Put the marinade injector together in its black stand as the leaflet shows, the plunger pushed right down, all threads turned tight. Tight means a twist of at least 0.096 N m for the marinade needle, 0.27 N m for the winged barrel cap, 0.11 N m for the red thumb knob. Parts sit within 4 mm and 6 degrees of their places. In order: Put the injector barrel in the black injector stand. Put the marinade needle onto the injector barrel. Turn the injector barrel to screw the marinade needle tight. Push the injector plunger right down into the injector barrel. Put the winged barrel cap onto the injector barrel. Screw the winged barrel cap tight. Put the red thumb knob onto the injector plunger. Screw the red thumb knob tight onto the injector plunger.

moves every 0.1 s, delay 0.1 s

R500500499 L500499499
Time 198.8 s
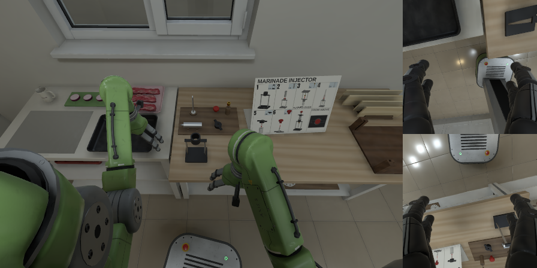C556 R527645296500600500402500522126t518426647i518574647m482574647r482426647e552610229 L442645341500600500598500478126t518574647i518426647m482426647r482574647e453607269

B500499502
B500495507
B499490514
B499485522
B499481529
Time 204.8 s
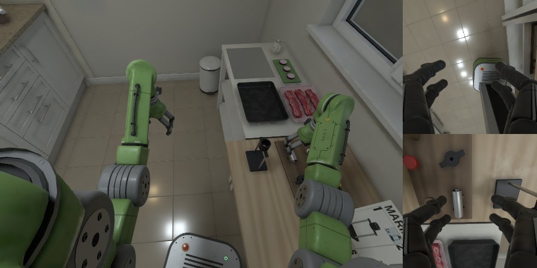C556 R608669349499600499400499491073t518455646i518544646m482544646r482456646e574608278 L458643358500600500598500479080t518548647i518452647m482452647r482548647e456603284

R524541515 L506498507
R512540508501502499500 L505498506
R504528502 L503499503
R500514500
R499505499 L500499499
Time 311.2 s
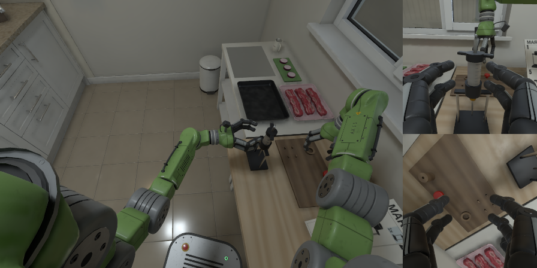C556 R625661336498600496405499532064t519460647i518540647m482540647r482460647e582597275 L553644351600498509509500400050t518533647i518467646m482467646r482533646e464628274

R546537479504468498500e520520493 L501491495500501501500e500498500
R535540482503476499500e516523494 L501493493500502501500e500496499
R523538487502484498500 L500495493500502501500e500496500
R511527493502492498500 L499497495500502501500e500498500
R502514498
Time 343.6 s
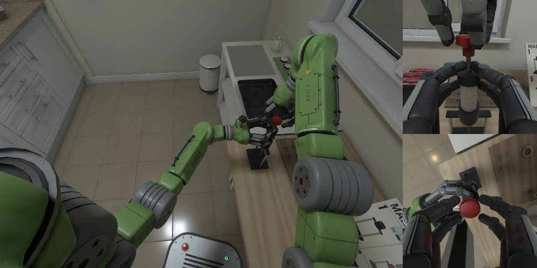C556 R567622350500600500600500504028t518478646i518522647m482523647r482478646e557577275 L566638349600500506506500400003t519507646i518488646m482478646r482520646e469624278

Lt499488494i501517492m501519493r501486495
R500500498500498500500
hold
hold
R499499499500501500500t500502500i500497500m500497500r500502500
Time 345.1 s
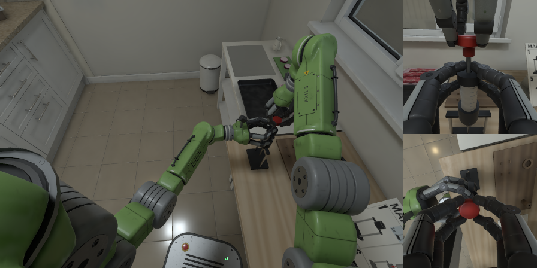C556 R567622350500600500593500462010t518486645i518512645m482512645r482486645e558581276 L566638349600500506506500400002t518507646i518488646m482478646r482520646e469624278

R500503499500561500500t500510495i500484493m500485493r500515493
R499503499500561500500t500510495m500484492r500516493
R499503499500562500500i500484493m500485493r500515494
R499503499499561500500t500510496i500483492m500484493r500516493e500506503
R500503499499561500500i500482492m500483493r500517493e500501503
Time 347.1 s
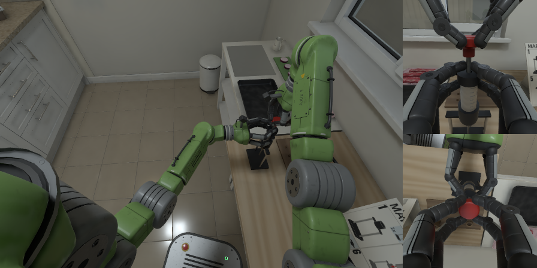C556 R567623350500600500503500600007t519487645i518511645m482511645r482487645e558587278 L566639349600500506506500400002t518507646i518488646m482478646r482520646e469624278

R499503499500561500500e500504501
R499503499500561500500
R499503499500557501500 L500500500
R499503499500536501500
R500503498500514500500
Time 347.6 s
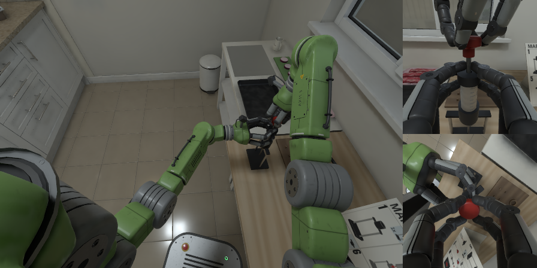C556 R567623350500600500590500544007t519487645i518511645m482511645r482487644e558588279 L566638349600500506506500400002t518507646i518488646m482478646r482520646e469624278

hold
R499503499
Rt499507497i501488495m501488495r501512496
R499503499500498500500t500502499i500496499m500496499r500504499
R499503499500496500500t500499500i500501500m500501500r500499500 Lt501488495
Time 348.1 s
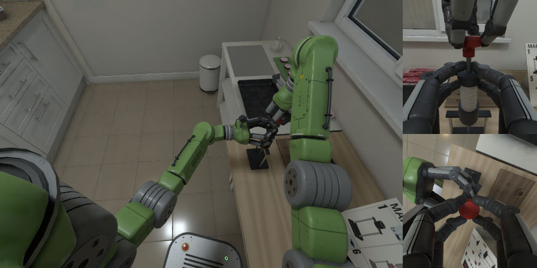C556 R567623350500600500590500543009t519487645i518512645m482512645r482487645e558588279 L566638349600500506506500400002t518507646i518488646m482478646r482520646e469624278

R499503499500486500500t500499500i500501500m500501500r500499500
R499503499499472500500t500498500i500501500m500502500r500498500
R499502499499458500500t500497500i500502500m500502500r500498500
R499502499500449500500t500495500i500504500m500504500r500496500
R499501499500444501500t499495500i500504500m500505500r500496500
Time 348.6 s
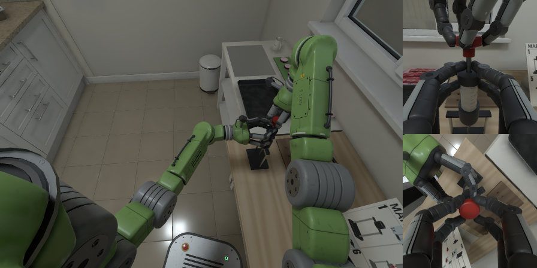C556 R567623350500600500554500584015t519483645i518515645m482513644r482484644e558586278 L566638349600500506506500400002t519507647i518489646m482478646r482521646e469624278

R500501498500443500500m500505501r500496500
R500499499500443500500t500501500m500503501r500499500e501495499
R499498499500444500500t500501501i500502501m500502501r500500501
R499497499500444500500t500500501i500502501
R500498498500445500500t500498501i500503500m500502500r500499501
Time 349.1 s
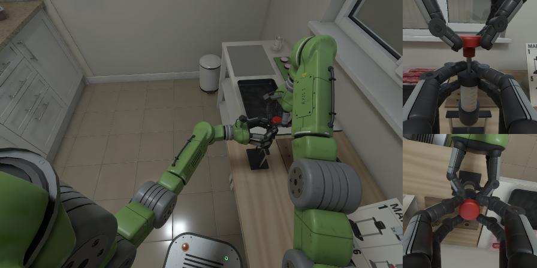C556 R567623350500600500446500584021t519481645i518519646m482519646r482481645e557582277 L566638349600500506506500400002t519507647i518489646m482478646r482521646e469624278

R500499499500445500500t500497501i500503500m500502501r500498501
R500499499500444500500m500502501
R499499499500444500500i500502501m500502501r500498501 Lt500487494i500515493r500485495
R499499499500445500500
R499498499500445500500
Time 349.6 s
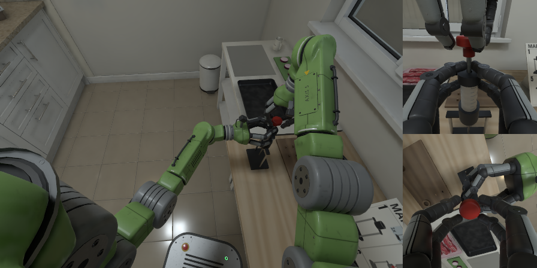C556 R567623350500600500400500508027t519479646i518522647m482521647r482479646e557577275 L566638349600500506506500400002t519507647i518489646m482478646r482521646e469624278

R500499499500444500500
R500499499501444500500
R500499498501445500500t500499500
R499498498500444500500
R499498499500444500500
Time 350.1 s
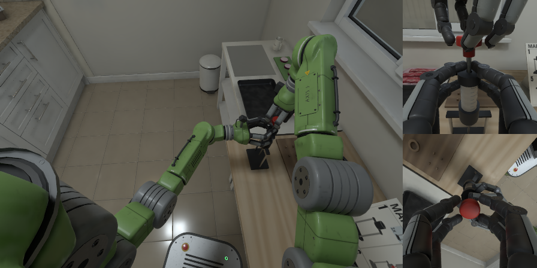C556 R567622350500600500441500419028t519478646i518522647m482522647r482479647e557578275 L566638349600500506506500400002t519507647i518489646m482478646r482521646e469624278

R500499499500444500500
R500499499500444500500
R500498499501444500500
R499499499501448500500
R499499498500467500500
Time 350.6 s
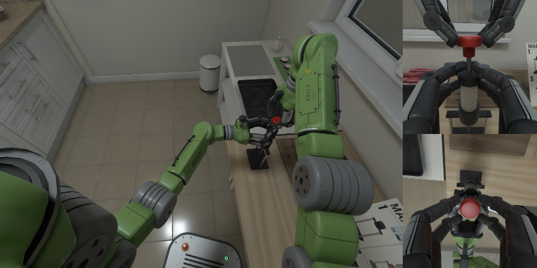C556 R567622350500600500543500410028t519478646i518522647m482522647r482479647e557578275 L566638349600500506506500400002t519507647i518489646m482478646r482521646e469624278

R499499499
hold
Re501525507
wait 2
Rt500502500i500497500m500497500r500503500
R500499499500501500500t500504500i500495500m500495500r500505500
Rt500504500i500495500m500495500
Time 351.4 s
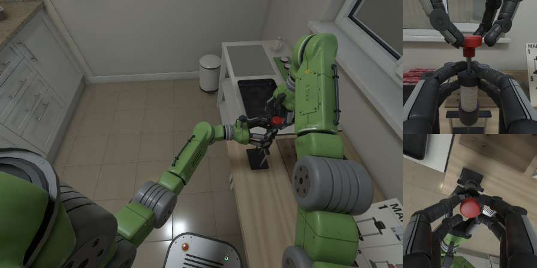C556 R567622350500600500546500411024t519480646i518520647m482519647r482481647e557577276 L566638349600500506506500400002t519507647i518489646m482478646r482521646e469624278

R500500499500502500500t500504500i500495500m500495500r500505500
Rt500504500i500495500m500495500r500505500e500513503
R500499498501503500500t500504500i500495500m500495500r500505500
R499499498500510500500t500504501i500494500m500499500r500501500
R499500499500520500500t500504500i500500499r500500499
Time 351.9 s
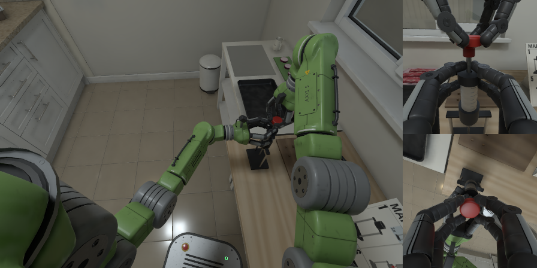C556 R567622350500600501542501409013t519485646i518515647m482515647r482485647e558580276 L566638349600500506506500400002t519507647i518489646m482478646r482521646e469624278

R499501499500535500500t500509496i500485493m500484493r500516493
R500503499500549500500t500517491i500474486m500472486r500527487
R500503499500555500500t500519490i500470484m500469483r500530484
R500504499499556500500t499520489i500468481m500468481r500533481
R500503499499556500500t499521488i500466479m500466479r500536478
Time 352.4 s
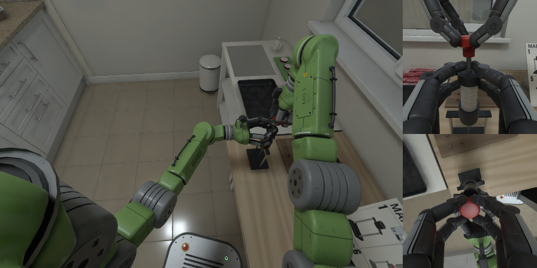C556 R567622350500600500457500410005t519490645i518511645m482511646r482488646e558585278 L566638349600500506506500400002t519507647i518489646m482478646r482521646e469624278

R500503499499556500500t499522487i500465477m500465477r500537476e500505503
R500503500500556500500t499522487i500464477m500464477r500537477e500503502
R500503499500556500500e500501501 Lt499487493i501515494m501518494r501485495
R500503499499556500500e500502502
R500502499499556500500e500501503
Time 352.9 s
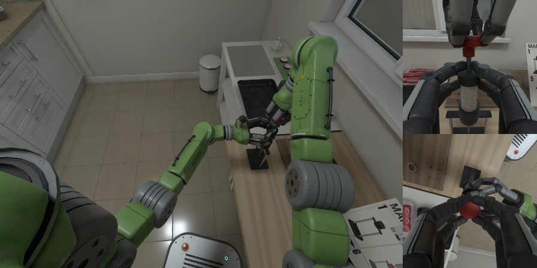C556 R567623350500600500400500491004t520490644i518511645m482510645r482488645e558587278 L566639349600500506506500400003t518507646i518488646m482478646r482520646e469624278

R500502499499556500500e500501502
R500503499500556500500e500501501
R499505499500556500500e500503501
R499507498500556500500e500503500
R500510498499557501500e501504500
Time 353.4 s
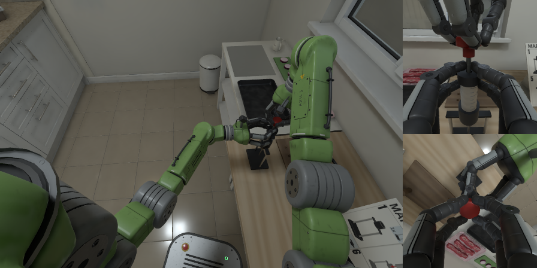C556 R567623350501600501441500581004t520491644i518510645m482510645r482489645e558587278 L566638350600500506506500400003t518507646i518488646m482478646r482520646e469624278

R500512499499556501500e501506500
R500515499499556501500e500508500
R500517499499556501500 Li501517492m501519493r501486495
R500517499499556501500e500510499
R500517499498557501500e500511500
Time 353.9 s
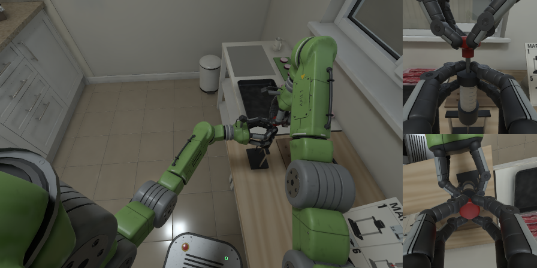C555 R568623351501600502538498592003t520491644i518510645m482510645r482489644e558588279 L567639350600500506506501400002t518505645i518487647m482477646r482519645e469624280

R499517499498557501500
R499517499499553502500 Lt500490496
R500517499499534501500
hold
R499517499498502501500 Li500519490r500488496
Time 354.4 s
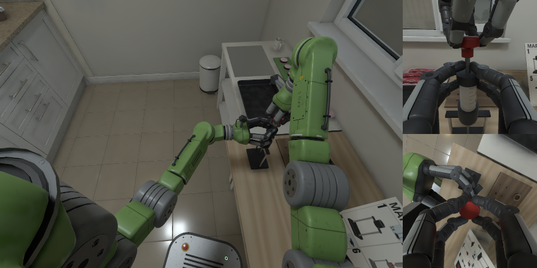C555 R568623351501600501589499545003t520491644i518510645m482510645r482489644e558590280 L566638350600500506506501400002t518505645i518487647m482476646r482519645e469624280

hold
hold
R499516499 Lt500492497i500514493m500515495r500491497
R499515499499499501500 L500500501500499500500t500497499i500505498m500505499r500497499
R499512499 Lt500501500i500499500m500499500r500501500
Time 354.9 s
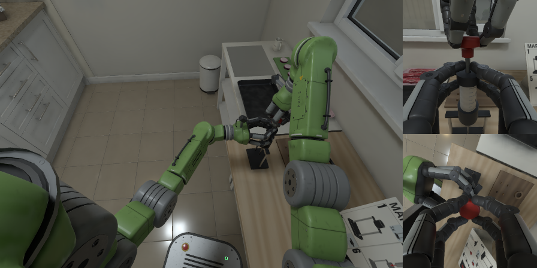C555 R568623351500600501589499545003t520491644i518510645m482510645r482489644e558590280 L566638350600500507507501400004t518506646i518486647m482476646r482520645e469624279

R499509499 Li500499500m500499500r500501500
R499504500 L500500501499499500500t500501499i500498500m500498500r500501500
R499500499 Lt500502499i500498500m500498500r500502500
R499499499 Lt500507500i500493500m500495500r500506500
Lt500519500i500488500m500489500r500513500
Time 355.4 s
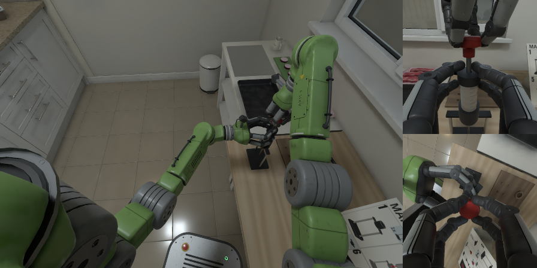C556 R567623350500600500589500545003t520491644i518510645m482509645r482489645e558588279 L566638350600500508508500400011t518511646i518483647m482473647r482524646e468624277

Rt498519490i500468481m500469481r500532481 Lt501524500i500484499m500485500r500518500
Rt498521488i500465478m500466478r500535478 Lt501520501i500484500m500485500r500517501
Rt499516492i500471484m500472484r500529484 Lm500491500r500509501
Rt499514494i500474487m500475487r500526487 Lm500497500r500502501
R500499499500499500500t499511495i500478489m500479489r500522489 Lm500501500r500497500
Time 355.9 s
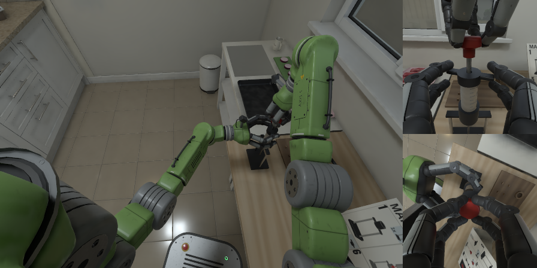C556 R567623350499600500589500545004t520490644i518511645m482510645r482489645e558588279 L566638349600500508508500400055t519536647i518464647m482457647r482542647e468624277

Rt499499499i500494496m500495496r500507496 Lm500503500r500496500
R500499499500499500500t499485502i500512501m500513501r500489501 L498499499m500504500r500495500
Rt499481502i500519501m500520501r500482501 L497499498m500505500
Rt499481502i500521502m500522502r500480502 L494500498m500505500
R499499499t499491501i500513501m500513501r500487501 L491500498
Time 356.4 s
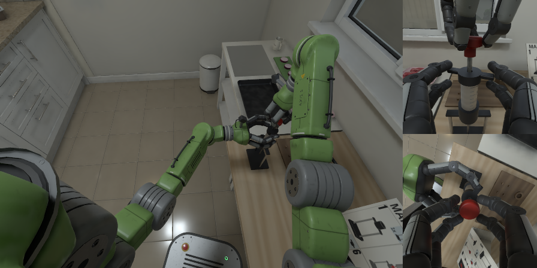C556 R567622350499600500588501547043t519470647i518529647m482529646r482471647e558587278 L564638349600500508508500400056t519536647i518464647m482462647r482537647e468625276

R499496499t499498500i500504500m500504500r500496500 L485499498
R499492498t500501500 L480499498
R500488501500498500500m500499500 L477499498
R501483508500496500500i500499500r500501500 L477500497
R502482516500494500500 L479500498
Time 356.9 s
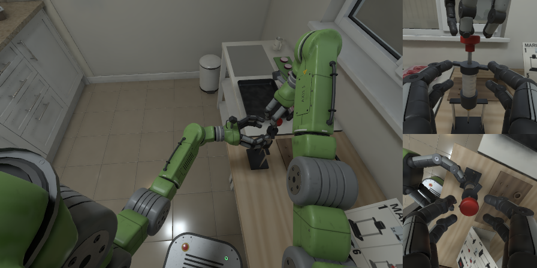C556 R568617353499600500587501550045t519470647i518531647m482530646r482469646e558583280 L554638348600500508508500400056t519536647i518464647m482464647r482536647e464626273

R503482524500494499500 L482499499
R503485523501495499500 L487500499
R502490515501497500500 L492500499
R501495506 L496499498
hold
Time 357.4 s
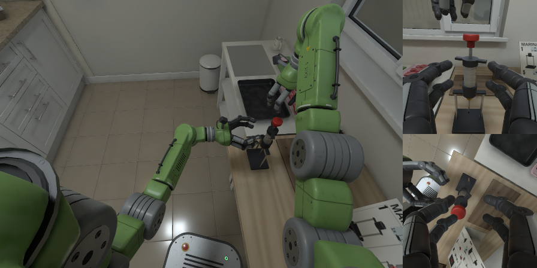C556 R569611361500600499583501555044t519470647i518530647m482530646r482470646e559576289 L549638348600500508508500400056t519536647i518464647m482464647r482536647e462626270

hold
hold
hold
hold
hold
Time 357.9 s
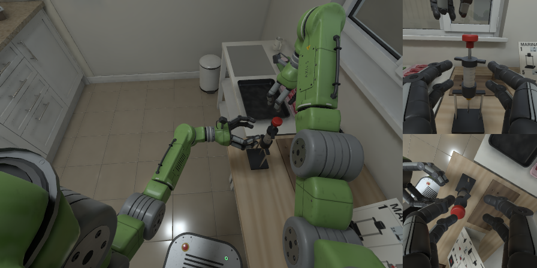C556 R569611361500600500583501555044t519470647i518530647m482530646r482470646e559576289 L549638348600500508508500400056t519536647i518464647m482464647r482536647e462626271

R500500499
hold
hold
hold
hold
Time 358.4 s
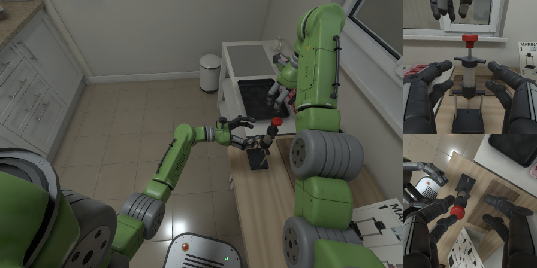C556 R569612361500600500583500555044t519470647i518530647m482530646r482470646e559576289 L549638348600500508508500400056t519536647i518464647m482464647r482536647e462626271

hold
hold
hold
hold
hold
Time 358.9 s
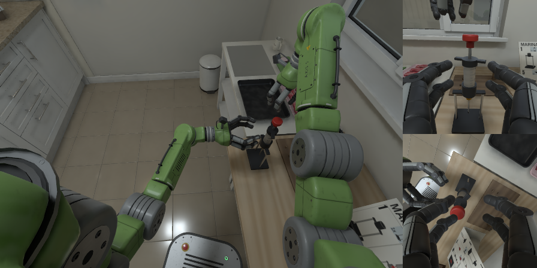C556 R569612361500600500583500555044t519470647i518530647m482530646r482470646e559576289 L549638348600500508508500400056t519536647i518464647m482464647r482536647e462626271

done
